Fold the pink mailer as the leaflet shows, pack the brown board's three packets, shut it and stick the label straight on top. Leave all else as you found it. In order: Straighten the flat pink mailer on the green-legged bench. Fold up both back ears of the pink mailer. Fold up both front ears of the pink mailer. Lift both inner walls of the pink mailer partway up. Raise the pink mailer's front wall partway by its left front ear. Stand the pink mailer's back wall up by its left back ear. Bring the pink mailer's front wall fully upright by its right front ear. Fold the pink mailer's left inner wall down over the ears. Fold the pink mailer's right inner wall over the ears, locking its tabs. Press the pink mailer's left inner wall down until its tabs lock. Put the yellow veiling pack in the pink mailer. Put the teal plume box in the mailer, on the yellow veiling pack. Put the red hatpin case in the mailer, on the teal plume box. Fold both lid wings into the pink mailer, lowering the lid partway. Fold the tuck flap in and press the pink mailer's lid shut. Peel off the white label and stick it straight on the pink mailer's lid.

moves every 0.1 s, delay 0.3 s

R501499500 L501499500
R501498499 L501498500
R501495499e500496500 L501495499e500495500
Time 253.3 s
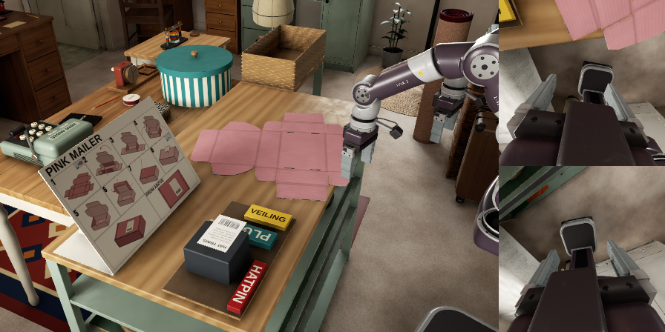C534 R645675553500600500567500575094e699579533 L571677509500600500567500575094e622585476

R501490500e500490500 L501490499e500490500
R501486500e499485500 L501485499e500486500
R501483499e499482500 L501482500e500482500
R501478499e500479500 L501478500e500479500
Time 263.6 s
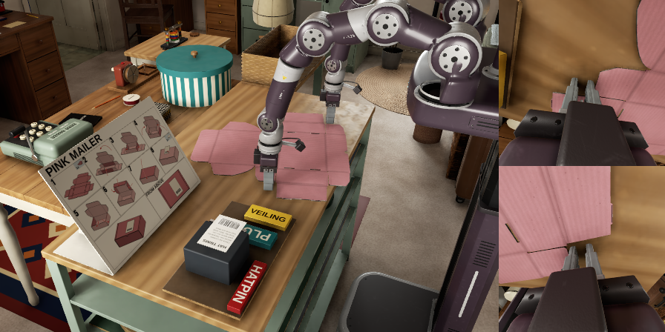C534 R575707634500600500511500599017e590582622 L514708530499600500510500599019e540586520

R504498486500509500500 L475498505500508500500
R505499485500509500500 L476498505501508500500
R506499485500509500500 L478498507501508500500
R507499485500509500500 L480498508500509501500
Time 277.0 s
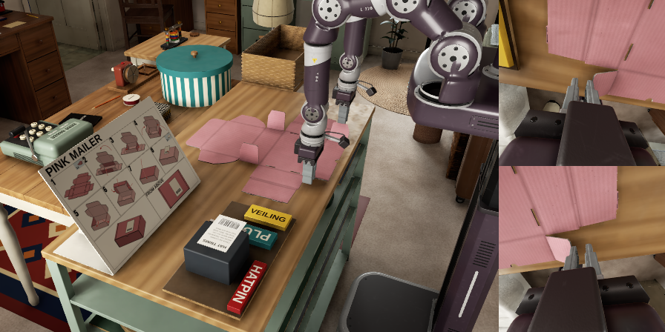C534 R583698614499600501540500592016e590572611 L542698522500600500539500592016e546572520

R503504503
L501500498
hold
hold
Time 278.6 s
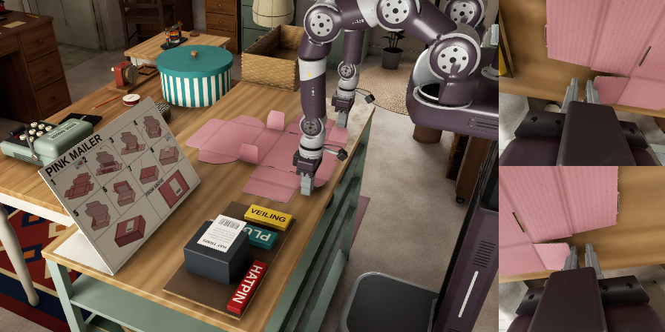C534 R583703616500600500539500592017e591575611 L542703521499600500540500592017e545575520

R495486485 L507486515
R494490484 L508490516
R493501482 L508501518
R492508480 L508508520
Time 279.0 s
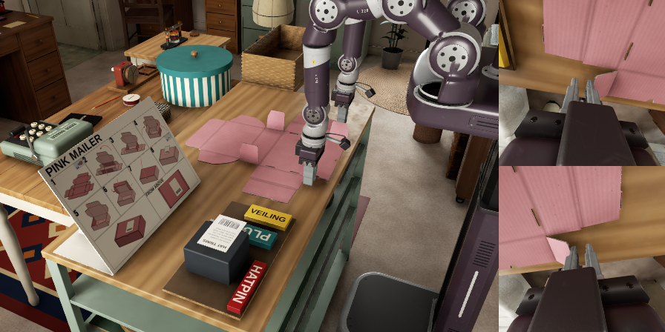C534 R581696611499600500539500592017e590568606 L544696525499600500540501592017e548568524

R489507473500500500500 L511507526
R487502468 L514504530
R488509470 L513510529
R490517475 L511518525
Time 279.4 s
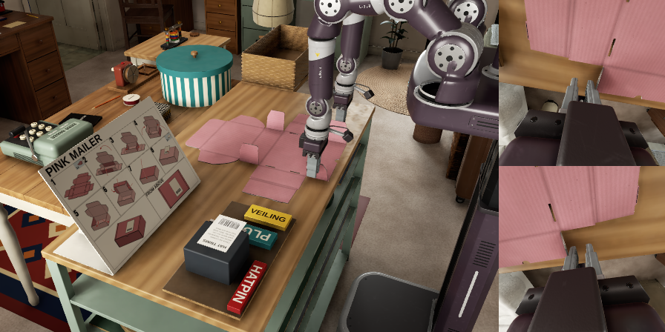C534 R578696603500600500539500592017e586569599 L547696533499600500539500592017e553569532

R491517484 L506520518
R494515490 L504515511
R497511494 L503511505
R499508497 L502508502
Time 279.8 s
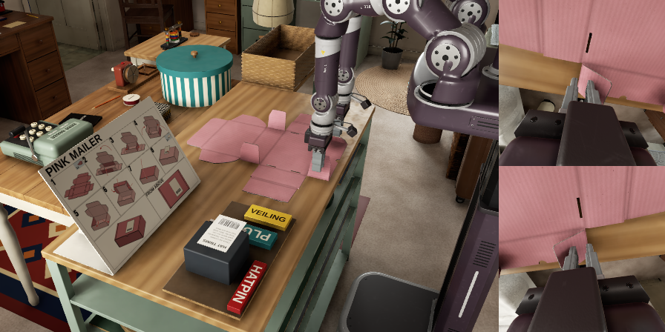C534 R574700593500600500539500592018e582573591 L552700543500600499539501592018e556573540

R499504499 L500504501
R501500502 L499499498
R506482514 L494481486
R511463529 L487463472
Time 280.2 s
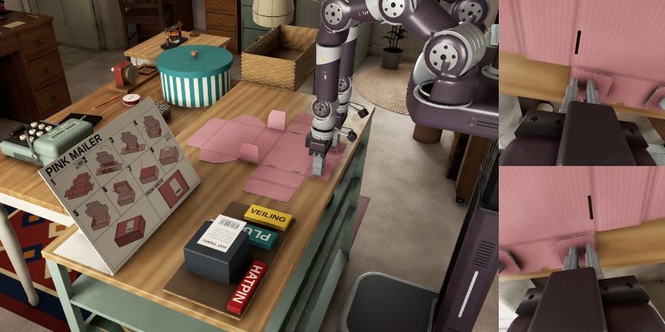C534 R572705590500600500539500592017e580578589 L553705546499600500540501592017e558578542

R513463543499500500500e507475518 L478463461e488466458
R510474553 L469474457501500499500
R497487559498500501500 L456487463502500499500
R482496559497500502500 L446497472503500499500
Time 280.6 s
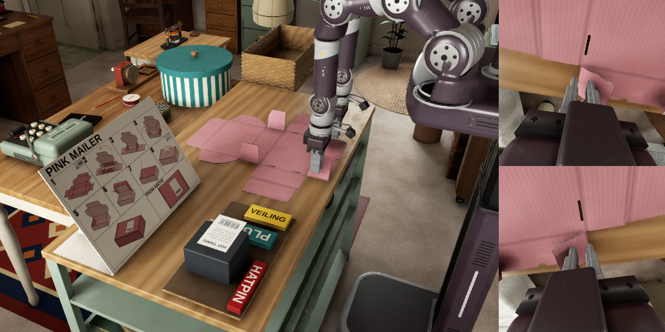C534 R574695598500600500539500592018e585567598 L548696539499600500540500592018e555567531

R475502559496500501500 L439503478503500498500
R474504556497500501500 L441503481503500498500
R481502542 L456501485
R490500525500500501500 L474500490
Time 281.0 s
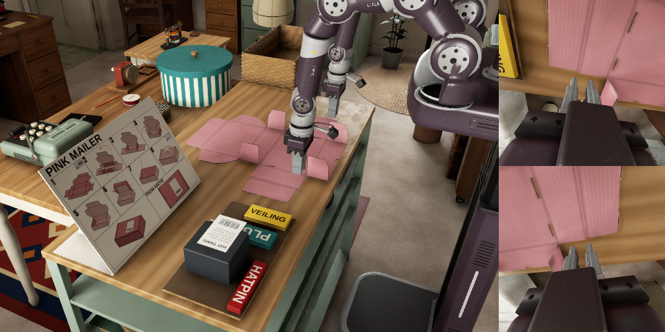C534 R570691622498600496539505592018e590568615 L529692525501600504540496592018e546568514

R497499511500500501500 L489499494
R500499504 L497499497501500501500
R500499502 L499499499
hold
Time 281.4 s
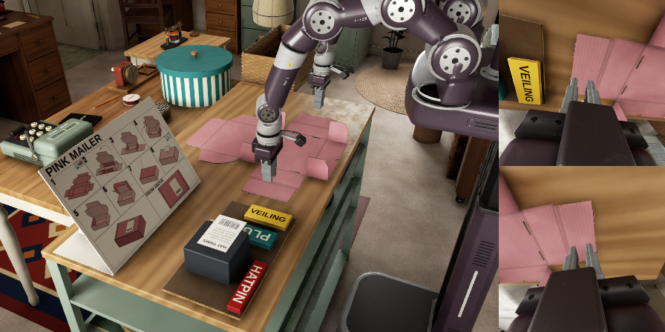C534 R562693637497600493539508592018e591573622 L512693521503600507540493592018e542573509

hold
hold
R501505498500500500540 L502505501500500500540
R502511498500501500540 L503511502500500500540
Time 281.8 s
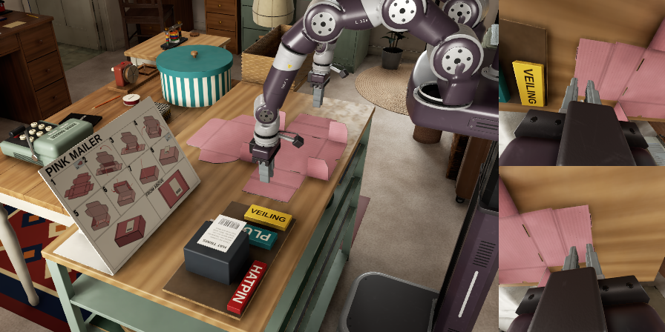C534 R562693638497600493539508592018e591574622 L511693520503600507540492591018e541573509

R501517498500501500540 L503516504500500500535
R500520498500500500516 L502520505
R501521497500500500500 L502522505
R501520497 L502521505500500500500
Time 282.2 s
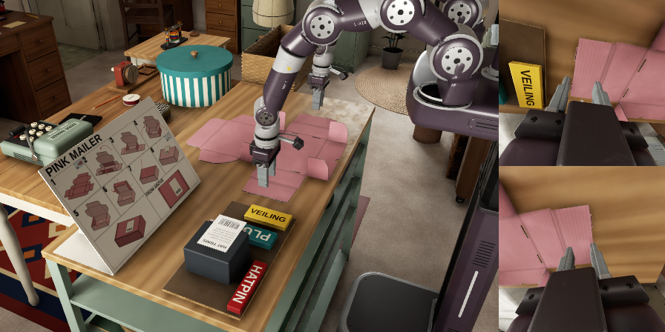C534 R562696638497600493540508591058e591578622 L512696521503600507540492591059e541577510

R501516498 L502516503
R501512499 L502511500
R501506499 L501505499
hold
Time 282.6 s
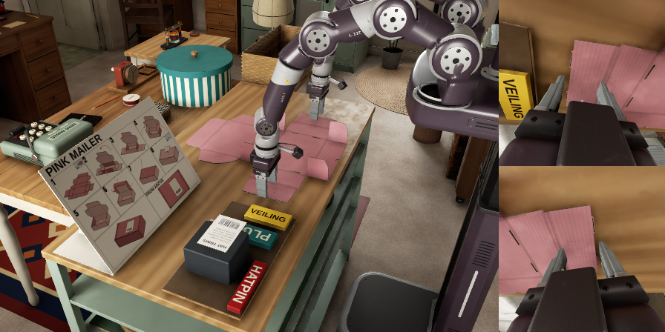C534 R562704637497600493540508591064e590584622 L512705523503600507540492591064e540584511

hold
R500501497e503504498 L503501502e505504500
R499499495 L504499504
R499499493 L504499505
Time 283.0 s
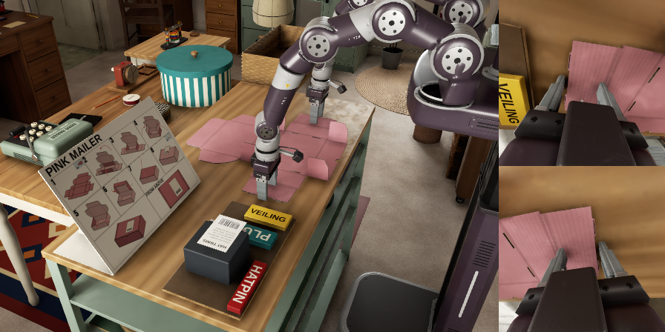C534 R562707637497600494540507591063e589587622 L512707523503600507540493591064e540586512

R499498494 L503497505
R499489495 L503489504
R498479493 L504480506
R496472486 L508472512
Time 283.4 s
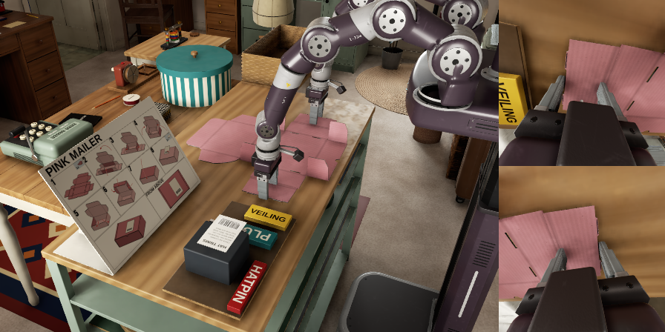C534 R561707635497600493540507591064e590587621 L513707525503600506540493592065e542586512

R495473482 L510472515
R500493492498500500507 L505493506501500499506
R505517506 L498517492
R507524512 L496524487
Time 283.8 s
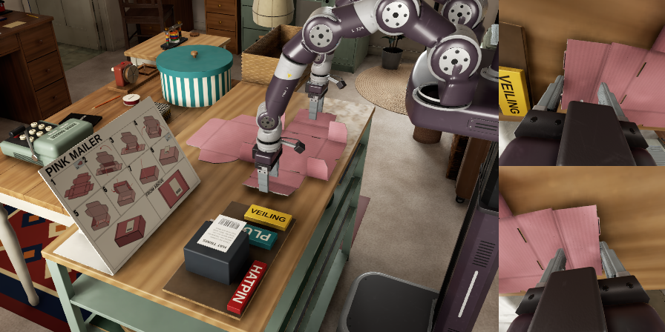C534 R560697633497600495540506591066e589577618 L514698527502600506540494592067e544576515

R506520511 L496520488
R504510507 L497510491
R504503503 L500503495
hold
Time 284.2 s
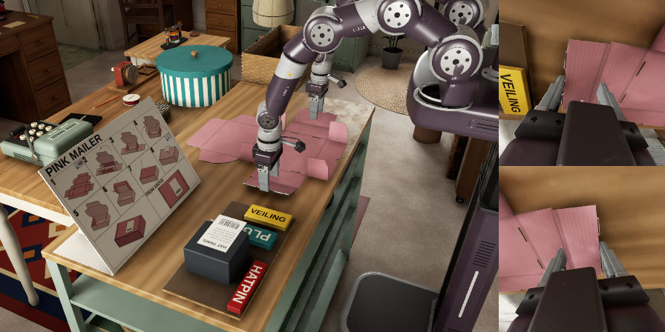C534 R561703636497600493540508591064e590584621 L513703525503600507540493591064e542584512

hold
hold
hold
hold
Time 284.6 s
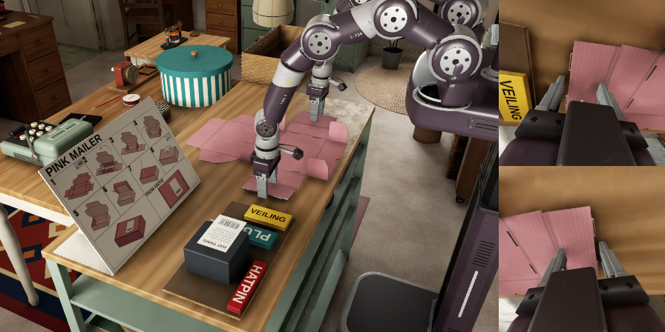C534 R562704637497600493540508591064e591585622 L512705523503600507540492592064e541585511

R500502497500500501500 L503502501
R499504495 L504505503
R498503494 L504503505501500500500
R498500494 L503500506
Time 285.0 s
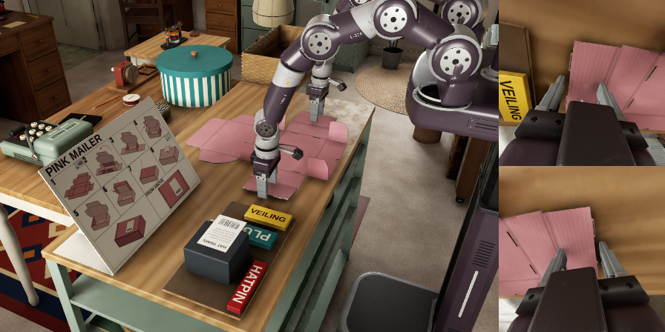C534 R562705637497600493540508591064e591586622 L512705523503600507540493592064e541585511

R499496496 L503495504
R500491495500499500500 L503491504
R499487493 L504486506
R497483490 L505483508
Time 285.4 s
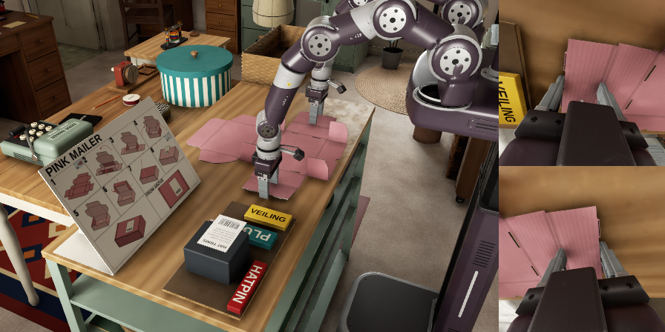C534 R561706635496600493540508591065e590586621 L513706525503600507540492591065e542585512

R496483487 L506482512
R496485484 L508484514
R495488482 L509486516
R495490483499500500500 L508489515500500500500
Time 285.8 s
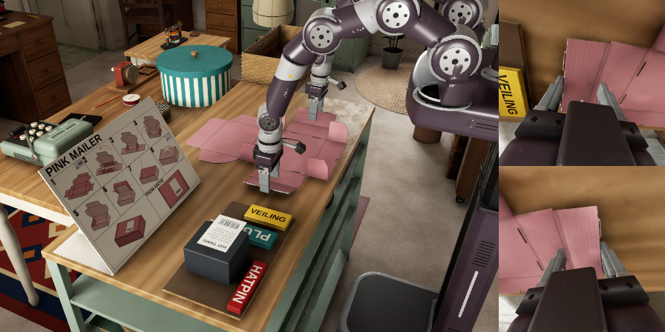C534 R560699633496600494540507592066e589579618 L514700527502600507539493592066e543579514

R497493490503500498500 L505495509497500501500
R500498496506500497500 L502500502494500503500
L501501500495500502500
hold
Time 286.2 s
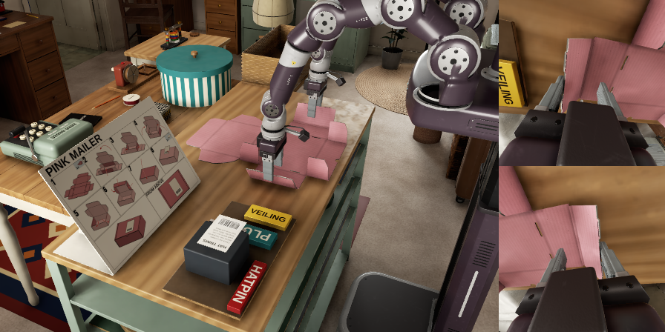C534 R558694627497600495540506592065e587575614 L517694533502600506540494592064e546574519

R501500499500500500500
hold
hold
R501500499500500500460 L501500500500500500460
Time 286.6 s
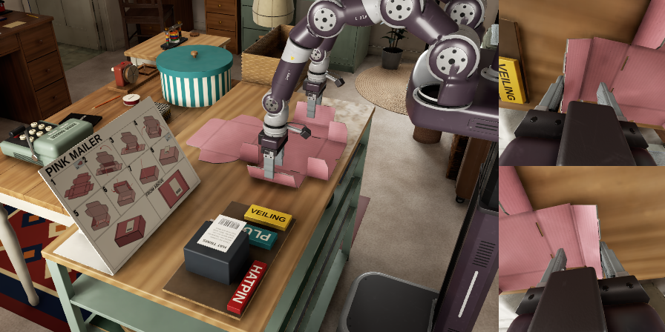C534 R558694627499600500540501592065e586574612 L517695533500600500540500592064e546574521

R501500499500500500460 L501500500500500500460
R501500499500500500460 L501499500500500500460
R501500499500500500475 L501499500501500500476
hold
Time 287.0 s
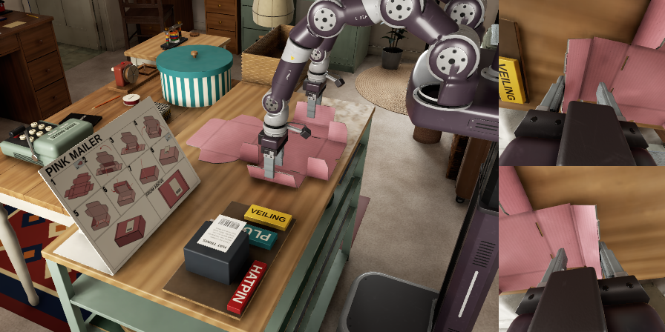C534 R558695627499600500540500592032e586575612 L517695533500600500540500592031e546574521

hold
R502498501 L500498500
R501490500 L501491501499500501500
R500481497501500499500 L502481504
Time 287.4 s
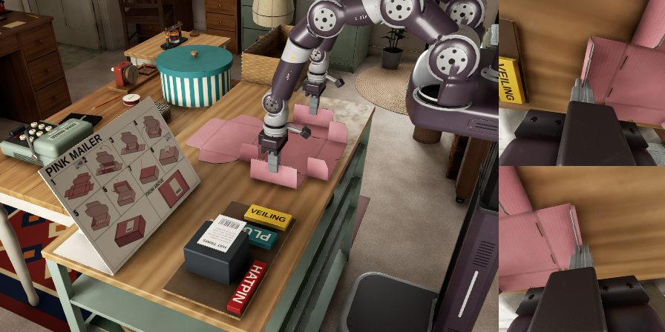C534 R557695627499600500540501592002e586575612 L517695533501600501540499592002e546574520

R496470488 L506470511
R492463478 L509462519
R488465468 L514464528
R485473462498499500500 L516473535502500500500
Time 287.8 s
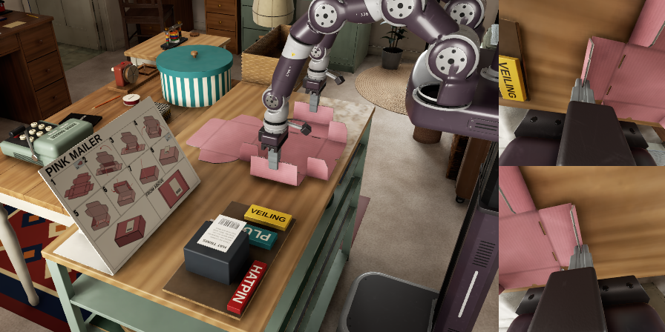C534 R557689626500600501540500592002e587568610 L517690534500600500540500592002e548568522

R484484461 L517484537
R485494464 L515494534
R487501470 L511501527
R491504478 L508503520
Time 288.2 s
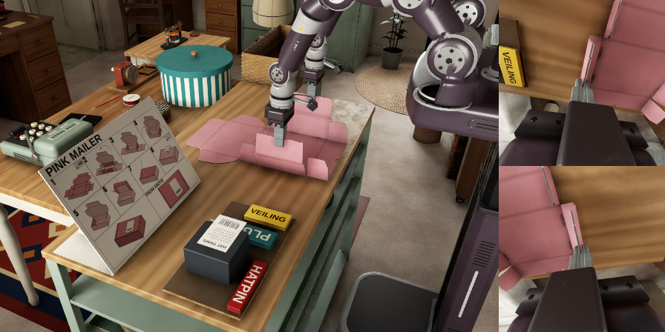C534 R551676613500600502540499592002e586559599 L523676547500600499540501592002e555559529

L504502509
R501499500 L499499498
R508497515 L493497483
R513497528 L488497471
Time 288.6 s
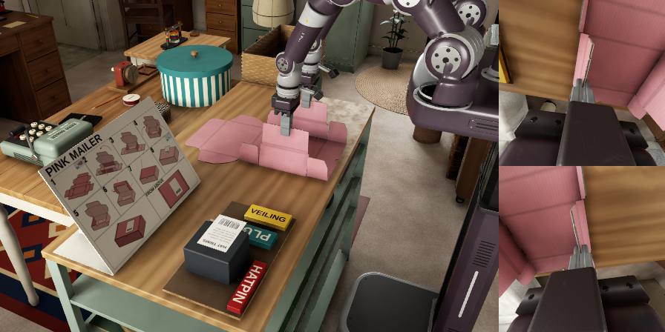C534 R547676603500600501540499592002e584560593 L527677556500600499540501592002e558560534

R516503534 L485503465
R516509533 L486508466
R510508520 L491507480
L497503492
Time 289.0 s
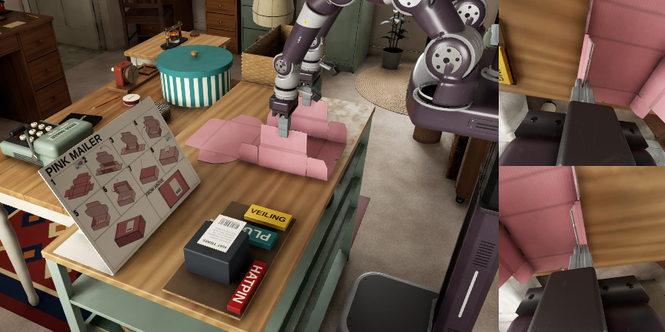C534 R550676610499600500539500592002e586559600 L523676549500600501540499592002e554559527

R502500501
hold
hold
hold
